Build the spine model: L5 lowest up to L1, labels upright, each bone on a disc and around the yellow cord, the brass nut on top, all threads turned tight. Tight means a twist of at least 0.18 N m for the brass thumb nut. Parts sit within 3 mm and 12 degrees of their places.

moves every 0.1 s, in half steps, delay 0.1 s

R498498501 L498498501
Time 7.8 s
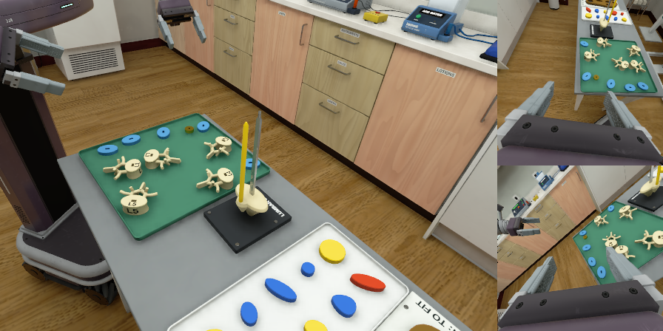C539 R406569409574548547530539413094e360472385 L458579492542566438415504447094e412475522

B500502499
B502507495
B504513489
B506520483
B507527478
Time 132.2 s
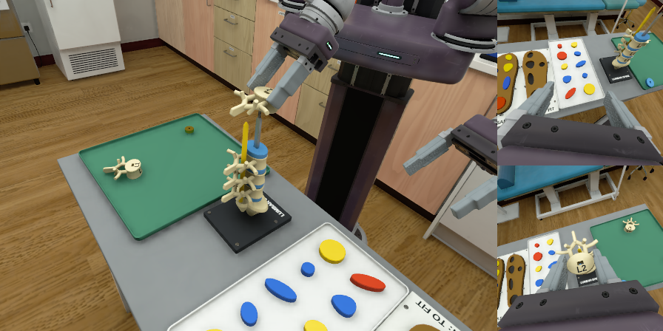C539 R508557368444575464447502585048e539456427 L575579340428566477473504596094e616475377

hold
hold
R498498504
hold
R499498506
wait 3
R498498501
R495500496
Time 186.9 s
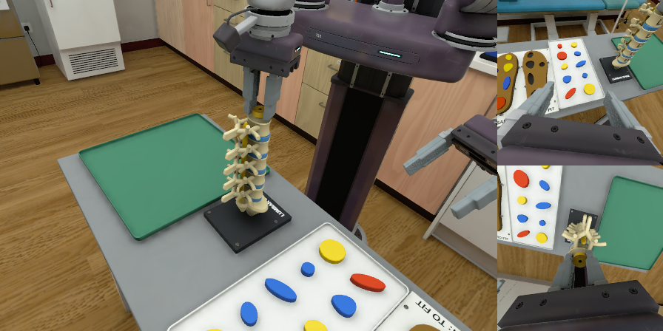C539 R508564367500600499412500548025e521461418 L575579340428566477473504596094e616475377

R498498504500538500500
R498498504500582500496
R500498503500606500500
R500498503500612500500
R500498503500614500500
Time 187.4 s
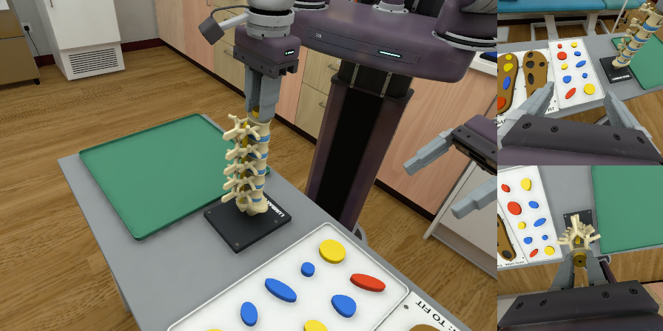C539 R507564367500600499454501589025e521461418 L575579341428566477473504596094e616475377

R500498503500612500500
R500498503500612500500
R498498501500614500500
R498498501500614500500
R498498501500612500500
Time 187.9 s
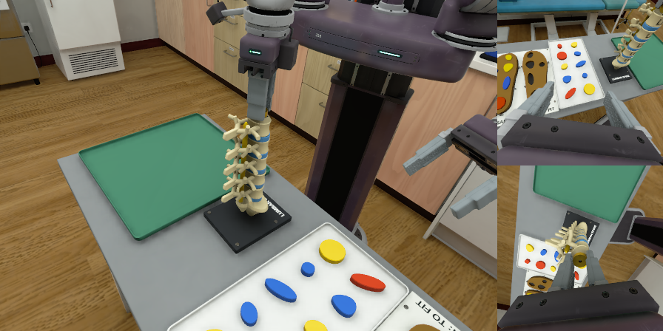C539 R507564367500600499545501589025e521461418 L575579341428566477473504596094e616475377

R498498501500612500500
R498498501500612500500
R498498501500612500500
R497498500500612500500
R497498500500614500500
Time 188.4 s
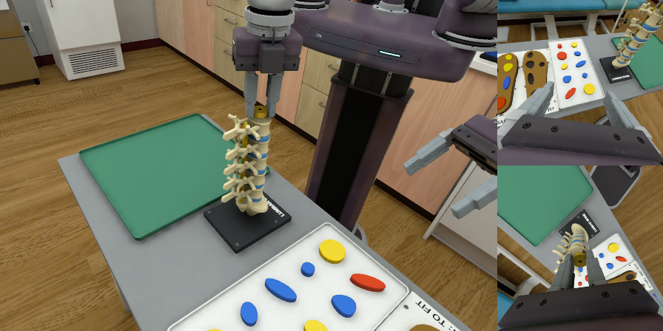C539 R508564367500600499600500506025e522461418 L575579341428566477473504596094e616476377

R497498500498614501500
R497498500498612501500
R496498501500612503500
R496498501501614502500
R496498501501612502500
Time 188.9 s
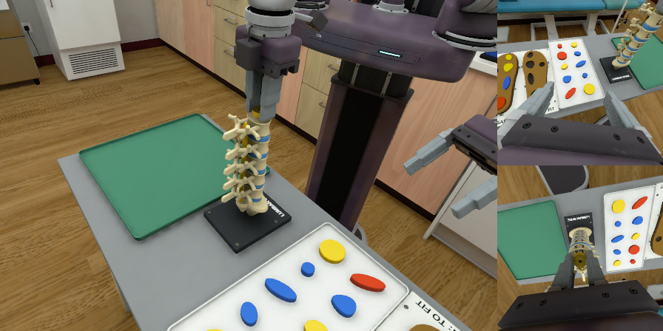C539 R508564367500600499555499417025e522461418 L575579341428566477473504596094e616476377

R496498501501612502500
R496498501501612502500
R497498502501614502500
R497498502501614502500
R495498504500612500500
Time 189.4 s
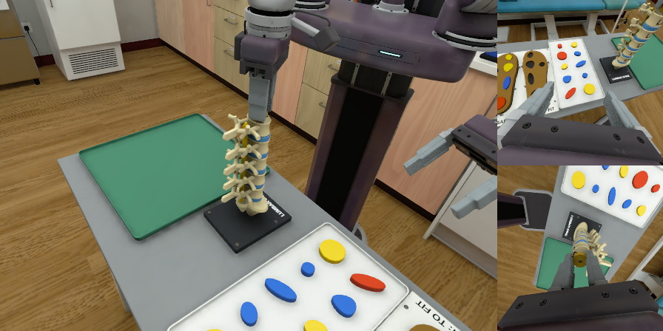C539 R508564367500600499456499410025e522461418 L575579341428566477473504596094e616476377

R495498504500612500500
R497498502500614500500
R497498502500610500500
R498498504500574500500
R498498504500532500500
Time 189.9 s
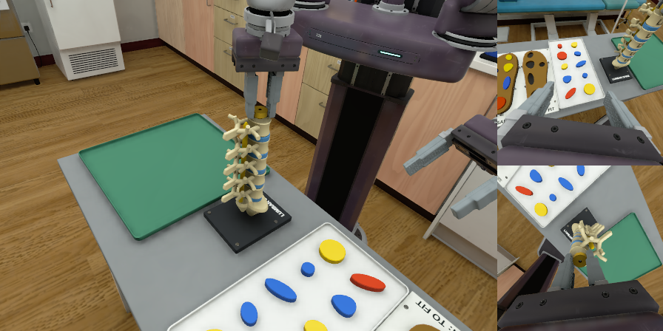C539 R508564367500600499400500499025e521461418 L575579341428566477473504596094e616475377

hold
hold
R498498504500498500511
hold
R498498504500496500500
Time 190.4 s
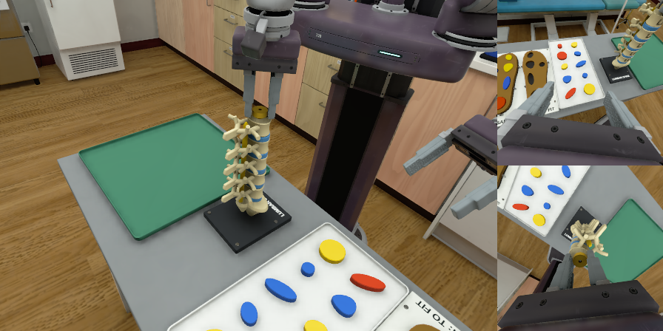C539 R507564367500600499400501506036e521461418 L575579341428566477473504596094e616475377

R500498503500462500500
R500498503500420500500
R500500503500394500500
R500500503500388500500
R500498503500386500500
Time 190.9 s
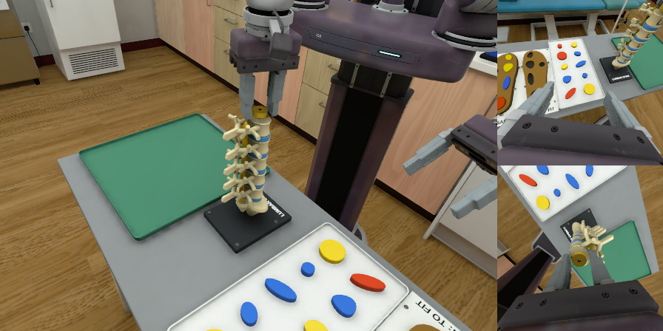C539 R507564367500600499409500458036e521461418 L575579341428566477473504596094e616475377

R500498503500386500500
R500498503500388500500
R500498503500388500500
R500498503500388500500
R500498503500388500500
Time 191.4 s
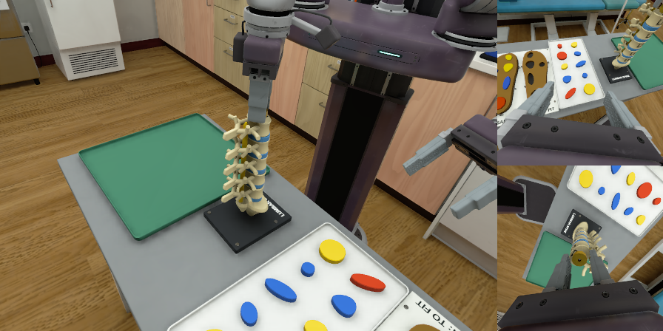C539 R507564367499600499501499400036e522461418 L575579341428566477473504596094e616475377

R500498503500388500500
R500500503500388500500
R500500503502388499500
R500498503502388499500
R501498502500388500500
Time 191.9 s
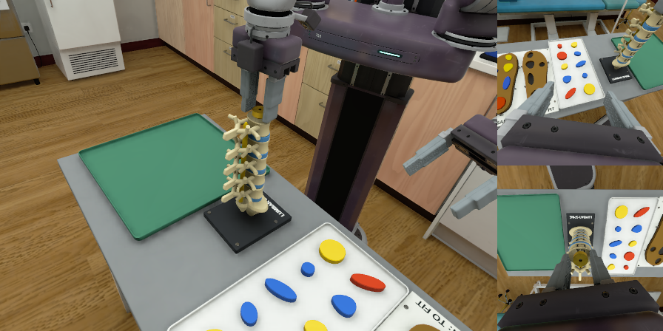C539 R507564367499600499581500442036e522461418 L575579341428566477473504596094e616475377

R501498502500386500500
R500498503500386500500
R500498503500388500500
R500498503500390500500
R500498503500386500500
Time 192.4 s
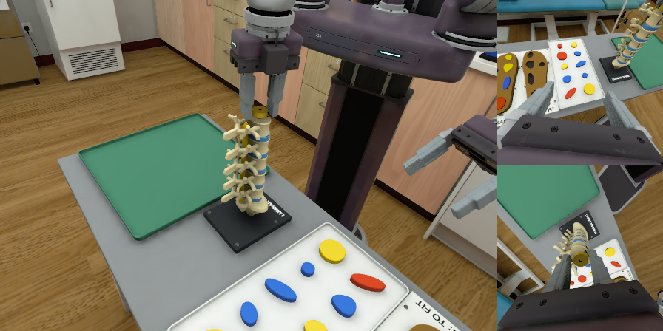C539 R507564367499600499591501541036e522461418 L575579341428566477473504596094e616475377

R500498503499388498500
R500498503499388498500
R500498503500388500500
R500498503500386500500
R500500503500386500500
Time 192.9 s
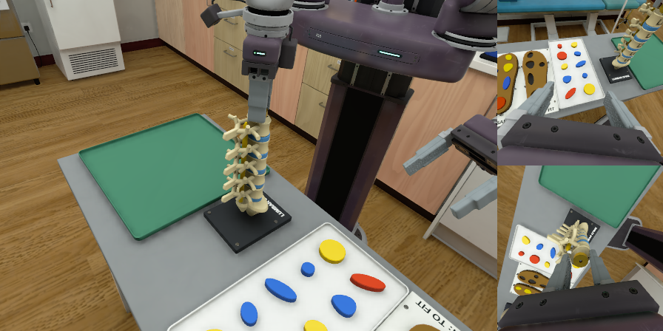C539 R507564367500600499500501600036e521461418 L575579341428566477473504596094e616475377

R500500503500386500500
R501498504500388500500
R501498504500392500500
R500498503499426498500
R500498503499468498500
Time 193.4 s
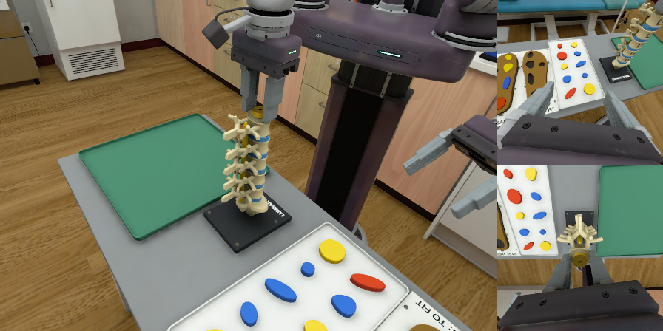C539 R507564367500600500416500554036e521462418 L575579341428566477473504596094e616475377

hold
hold
R500498503500500500483
hold
hold
